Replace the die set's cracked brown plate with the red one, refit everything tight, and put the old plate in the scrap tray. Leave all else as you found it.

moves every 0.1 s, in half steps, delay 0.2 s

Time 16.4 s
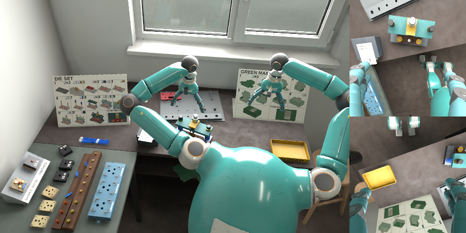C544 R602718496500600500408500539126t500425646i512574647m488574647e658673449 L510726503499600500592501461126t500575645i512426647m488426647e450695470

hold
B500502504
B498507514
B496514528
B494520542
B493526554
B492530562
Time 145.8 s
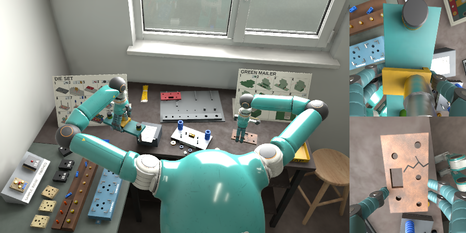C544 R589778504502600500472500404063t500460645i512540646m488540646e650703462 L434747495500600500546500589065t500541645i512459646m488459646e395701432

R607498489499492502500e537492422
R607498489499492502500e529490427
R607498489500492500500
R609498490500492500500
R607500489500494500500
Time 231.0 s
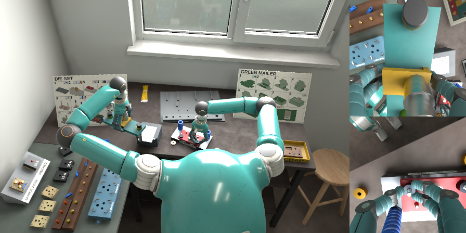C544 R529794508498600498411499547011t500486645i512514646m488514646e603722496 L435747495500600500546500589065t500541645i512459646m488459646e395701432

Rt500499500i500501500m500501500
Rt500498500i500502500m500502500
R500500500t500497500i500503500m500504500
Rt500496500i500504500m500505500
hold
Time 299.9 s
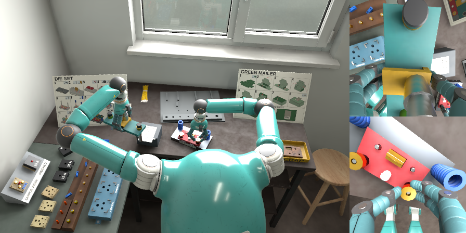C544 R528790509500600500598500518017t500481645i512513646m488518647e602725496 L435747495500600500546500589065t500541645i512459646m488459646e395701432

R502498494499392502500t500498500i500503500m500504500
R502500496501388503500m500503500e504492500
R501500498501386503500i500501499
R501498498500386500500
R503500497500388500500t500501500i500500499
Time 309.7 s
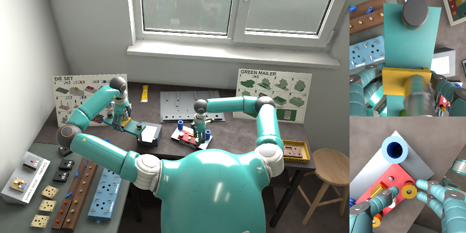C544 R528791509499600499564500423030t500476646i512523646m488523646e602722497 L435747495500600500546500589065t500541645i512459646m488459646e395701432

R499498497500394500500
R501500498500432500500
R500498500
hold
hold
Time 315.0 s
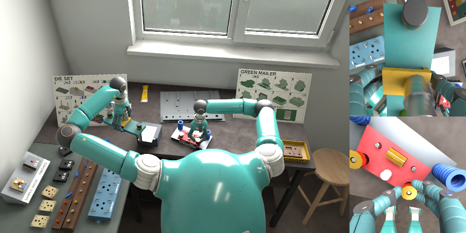C544 R528791508499600499599501516017t500482645i512514646m488518646e602727496 L435747495500600500546500589065t500541645i512459646m488459646e395701432

R503498497502452501500t500499500i500501500m500502500
R502498496502412501500t500498500i500503500m500503500
R502498496500394500500t500497500i500504500m500504500
R502498496500390500500m500503500e500490500
R503500499501386503500t500498499i500502499m500501500
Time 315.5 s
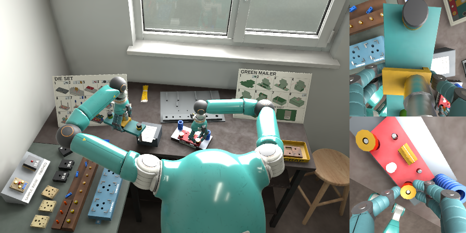C544 R528791508500600500576501565024t500478646i512518646m488521646e602726496 L435747495500600500546500589065t500541645i512459646m488459646e395701432

R503498499501386503500
R503500497500388500500t500499500i500503500
R501498498500388500500e499492502
R501500498500386500500
R503498499500388500500
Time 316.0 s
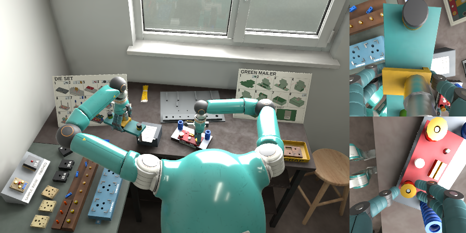C544 R528791508499600500482500598029t500476645i512521646m488523646e602725496 L435747495500600500546500589065t500541645i512459646m488459646e395701432

R504498500499388502500
R504500502499388502500e503492499
R502500501502386501500
R500498500502388501500
R502500501499386502500
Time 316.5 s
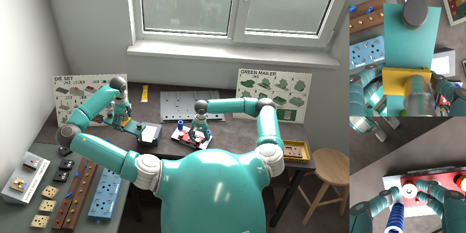C544 R529791508499600500406500534029t500476645i512522646m488523646e602723496 L435747495500600500546500589065t500541645i512459646m488459646e395701432

R502500501499388502500e500494500
R502500501502388501500
R500498500502388501500
R500500500500386500500
R500500500500386500500
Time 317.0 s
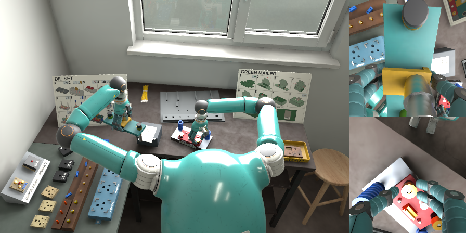C544 R529791508499600500423499436029t500476645i512522646m488523646e602723496 L435747495500600500546500589065t500541645i512459646m488459646e395701432

R500500500500386500500e497492501
R500498500501386503500
R500498500501386503500
R498500499500388500500
R498500499500388500500e495494502
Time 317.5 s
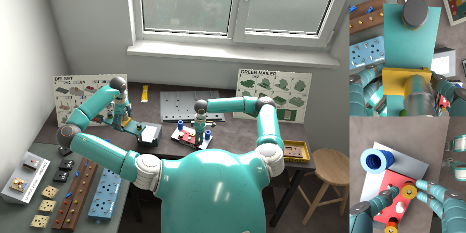C544 R528791509499600500517500401029t500476645i512522646m488523646e602722496 L435747495500600500546500589065t500541645i512459646m488459646e395701432

R498498499502386501500
R501498498501388503500
R501498498499394502500
R501500498500434500500
R499500497500476500500
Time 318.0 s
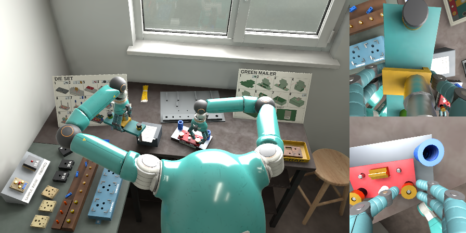C544 R528791509499600499593501463029t500476645i512522646m488523646e602722497 L435747495500600500546500589065t500541645i512459646m488459646e395701432

R501500498500496500500
hold
Rt500504500i500497500m500496500
Rt500505500i500496500
R503498499502502501500t500505500i500496500m500495500
R503498499502508501500t500502500i500496500m500495500
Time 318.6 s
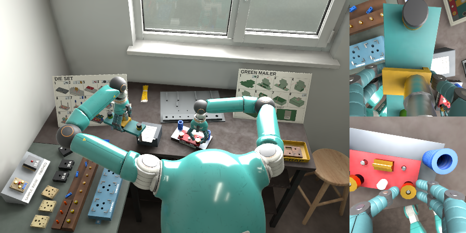C544 R528791508499600499596500473026t500478645i512521646m488521646e601722497 L435747495500600500546500589065t500541645i512459646m488459646e395701432

R503498499500520500500t500499500i500496500m500495500
R502500501500550500500i500496501m500501500e496494500
R500500500500580500500i500496501
R500498500500600500500i500495500
R501500498498608499500t500503499i500497499m500496499
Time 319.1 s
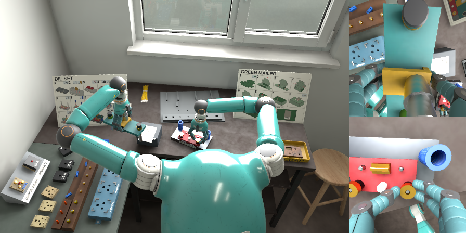C544 R528791509499600500581501441022t500479646i512515647m488520647e602721497 L435747495500600500546500589065t500541645i512459646m488459646e395701432

R501500498500612500500t500510497i500494497m500491498e500500500
R499500497500614500500t500515494i500490495m500487495
R499498497500614500500t500516494i500488495m500486495
R496498498500614500500m500485495e497500501
R496498500500614500500
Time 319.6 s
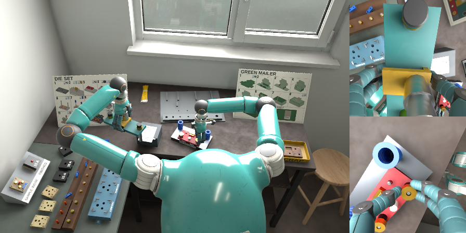C544 R529791508500600500503500400016t500482645i512512646m488518647e602723496 L435747495500600500546500589065t500541645i512459646m488459646e395701432

R496498500500614500500
R497498503502614501500
R497498503502614501500e500498500
R498498506500612500500
R498498506501612498500
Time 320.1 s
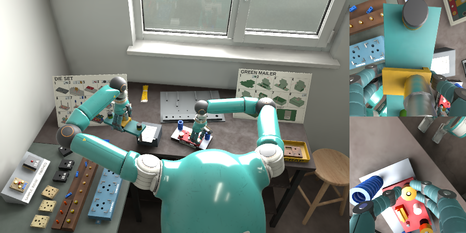C544 R529791507499600499410499457016t500482645i512512646m488518647e602723496 L435747495500600500546500589065t500541645i512459646m488459646e395701432

R499498506501614498500
R501498507503614499500e500498500
R501498507503616499500
R503498508501614498500
R504498506500614500500
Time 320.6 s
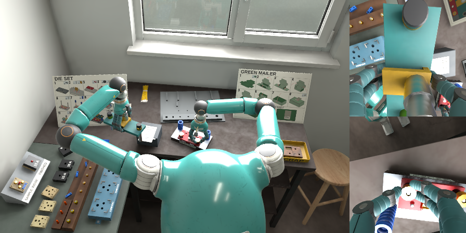C544 R528791507499600500412500547016t500482645i512512646m488518647e602724497 L434747495500600500546500589065t500541645i512459646m488459646e395701432

R506498507501614498500e503500499
R507498505501614498500e500496500
R507498503501614498500e504498500
R507498503501614498500e504504500
R508498501499614497500i500491497e503504499
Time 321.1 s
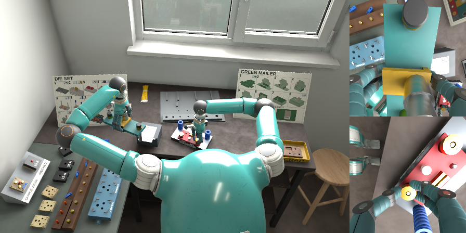C544 R527791508499600500496500600016t500482645i512511646m488518647e602725497 L434747495500600500546500589065t500541645i512459646m488459646e395701432

R509498499499614497500e503504499
R507498499501614498500e503504499
R508500497501616498500
R507500494498606499500i500495498
R502498496500466500500
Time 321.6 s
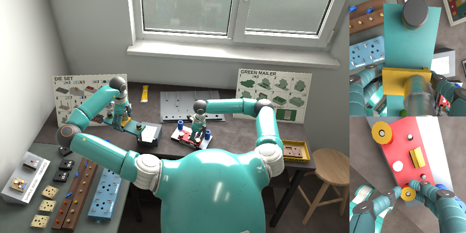C544 R527791509499600501584500554014t500482645i512508646m488518647e602727496 L434747495500600500546500589065t500541645i512459646m488459646e395701432

Rm500483494
hold
hold
hold
Rt500509497i500498499m500490497
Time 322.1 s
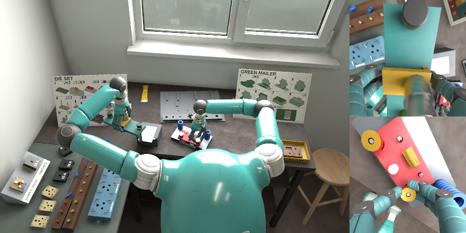C544 R527791509499600501582500557013t500483645i512507645m488518647e601727496 L435747495500600500546500589065t500541645i512459646m488459646e395701432

R503496497t500502500i500499500m500498500
Rt500499500i500501500m500501500
R503492497t500498500i500503500m500502500
R503480497t500497499i500504499m500503499e502482501
R502466496500494500500t500494499i500509500m500506499 L503490499
R501460498497466497500t500485500i500523501m500513500 L512490503
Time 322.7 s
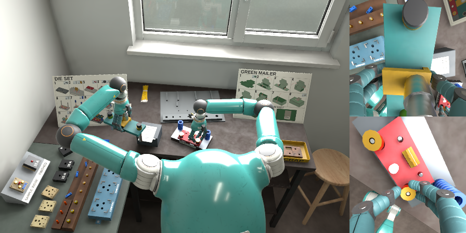C544 R527788509499600501582500557020t500479645i512511645m488521647e602726496 L435747495500600500546500589065t500541645i512459646m488459646e395701432

R501460498493436495500t500479500i500528501m500520500 L525492507
R500460500494418493500t500475501i500529501m500524500 L544490515
R503460499495410491500t500474500i500528500m500526499 L560490522
R508462497495406491500t500473500i500528500m500527500 L577490529
R515466496498404490500t500478500i500527499m500526499e496472500 L589490532
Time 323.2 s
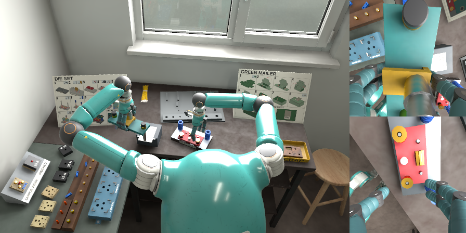C544 R528779509505600498539500592080t500450646i512546647m488548647e598720497 L443747498500600500546500589065t500541645i512459646m488459646e398702440

R524472491499406491500e505472498 L596490535
R530476487502406490500t500492499i500509499e517476496 L599490534
R534482486504406491500i500503500m500502500e524484495 L599492534
R536488487504406491500e534488493 L596492535
R536488487508406492500e540484489 L598490536
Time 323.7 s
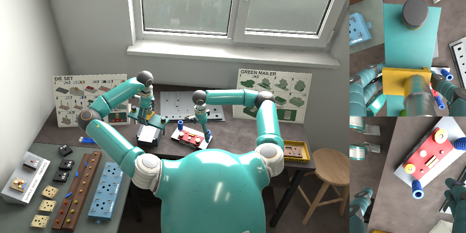C544 R534772506513599507454500589126t500426645i512574646m488574646e601714497 L468748508499600500546500589065t500541645i512459646m488459646e412705461

R537490485509406493500 L596490535
R538492484509406495500 L596494535501500498500
R538492484508406497500 L597498533
R539490484510406498500 L598508531
R539490486511406500500 L596516530500500500500
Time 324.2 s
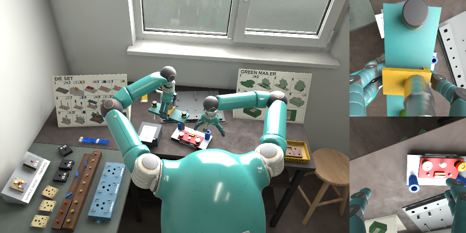C544 R544769503504597524402499522126t500425645i512574647m488574646e616711492 L494749517500600500546500589065t500541645i512459646m488459646e433705476

R539490486510406502500e594486444 L588526527
R539490486511408505500 L583534525
R538492488508412506500 L572534520
R533492490507424505500 L560528517
R518494495505454504500 L541516511
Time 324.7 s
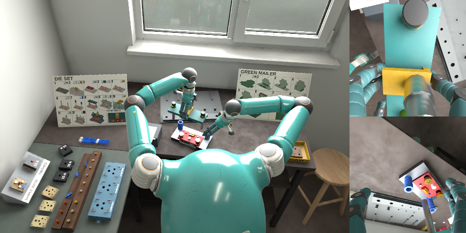C544 R553767500479594527420499441126t500425645i512574647m488574646e640708476 L517758525499600499546501589065t500541645i512459646m488459646e455710484

L525508507
L512500503
hold
hold
hold
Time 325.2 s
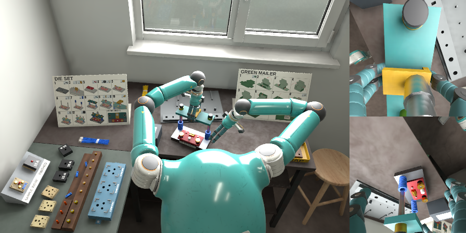C544 R555766500472593524433499426126t500425645i512574647m488574646e645708471 L524763527499600500546501589065t500541645i512459646m488459646e462712485

hold
hold
L498488499
hold
L499488497
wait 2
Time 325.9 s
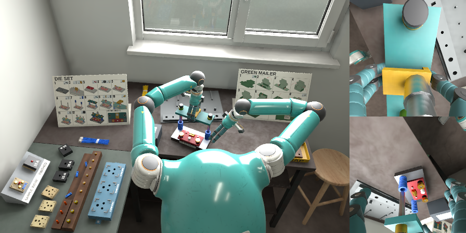C544 R555766500472593524433499426126t500425645i512574647m488574646e645708471 L524762527500600500546501589065t500541645i512459646m488459646e462711485

hold
L498498499
L498504499
L499512497
L501514498
L501508498
hold
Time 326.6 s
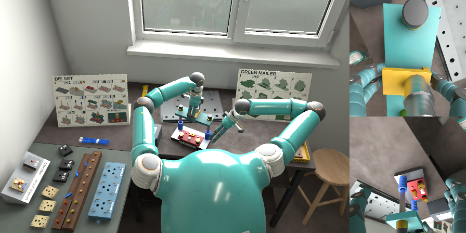C544 R555766500472593524433499426126t500425645i512574647m488574646e645708471 L523766526500600499546501589065t500541645i512459646m488459646e461714485

hold
hold
L500502500
L500516500
L499526497
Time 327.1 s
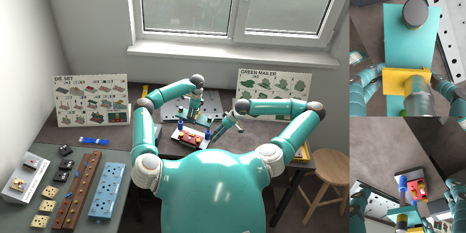C544 R555766500472593524433499426126t500425645i512574647m488574646e645708471 L523768527500600500546500589065t500541645i512459646m488459646e461714485

L499524497
L501522498
L501522498
L500518500
L500512500
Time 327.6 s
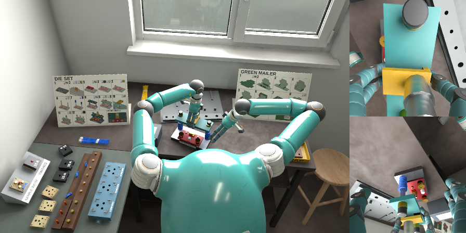C544 R555766500472593524433499426126t500425645i512574647m488574646e645708471 L523777526499600500546501589065t500541645i512459646m488459646e461719486

L501508498
L501508498
L501502498
hold
hold
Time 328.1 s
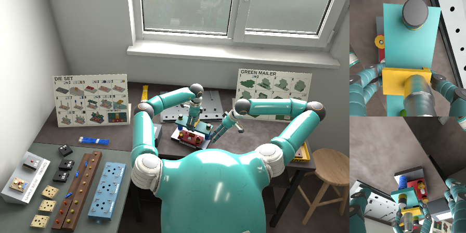C544 R555766500472593524433499426126t500425645i512574647m488574646e645708471 L523782526500600500546501589065t500541645i512459646m488459646e461722486

hold
hold
L500502500
L500514500
L499510497
L499498497
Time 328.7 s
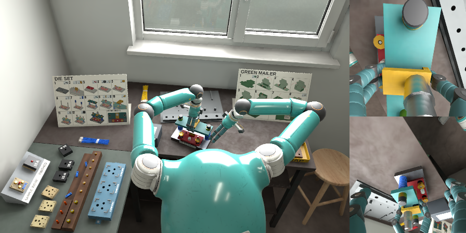C544 R555766500472593524433499426126t500425645i512574647m488574646e645708471 L523784527500600500546500589065t500541645i512459646m488459646e461723486

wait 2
L500510500t500475495i500521497m500521497
Lt500499500i500500501m500500501
Lt500502500i500499500m500499500
L498508499t500502500i500498500m500498500
L498502499t500503500i500497500m500497500
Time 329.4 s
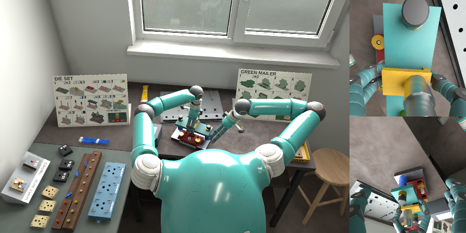C544 R555766499472593524433499426126t500425645i512574647m488574646e645708471 L523784526500600500546500589068t500542645i512457647m488457647e461723485

L498496499t500508500i500493500m500493500
L501492498t500517500i500485500m500485500
L500488500t500518500i500483500m500483500
L500476500t500512500
L500460500
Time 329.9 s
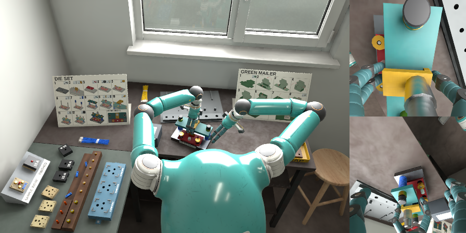C544 R555766499472593524433499426126t500425645i512574647m488574646e645708471 L523784526500600500546500589093t500556646i512446647m488446647e461723486

L500434500
L500412500
L498404499
L491412496
L470436489
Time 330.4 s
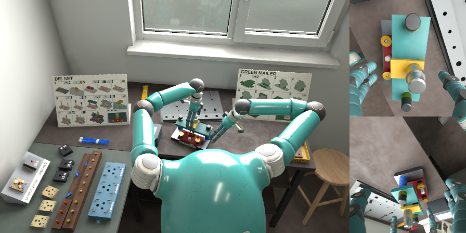C544 R555766499472593524433499426126t500425645i512574647m488574646e645708471 L523768526500600500546500589110t500564645i512437647m488437647e461713485

L444464483e446476490
L419482476e420488483
L404488470e406494475
L399492467e403498467
L407494469e412496462
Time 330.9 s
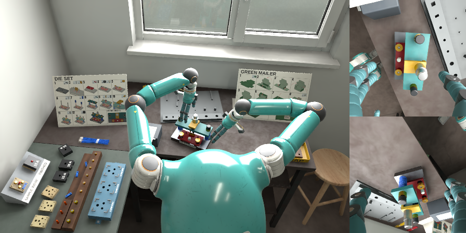C544 R555766499472593524433499426126t500425645i512574647m488574646e645708471 L510756522500600500546500589110t500564645i512437647m488437647e444708481

L428494475
L452498484
L479500493
L494500499
hold
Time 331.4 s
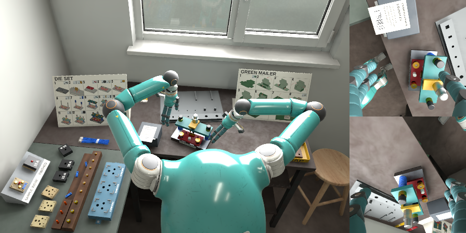C544 R555766499472593524433499426126t500425645i512574647m488574646e645708471 L490754516500600500546500589110t500564645i512437647m488437647e429707474

hold
hold
hold
hold
hold
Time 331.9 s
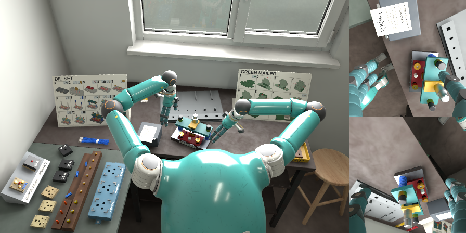C544 R555766499472593524433499426126t500425645i512574647m488574646e645708471 L490754516500600500546500589110t500564645i512437647m488437647e429707474

hold
hold
hold
hold
hold
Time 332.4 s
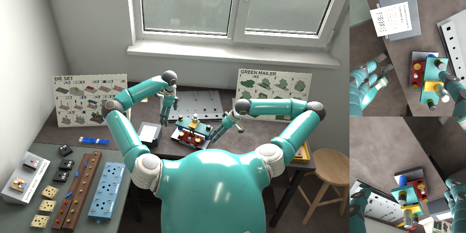C544 R555766499472593524433499426126t500425645i512574647m488574646e645708471 L490754516500600500546500589110t500564645i512437647m488437647e429707474

done
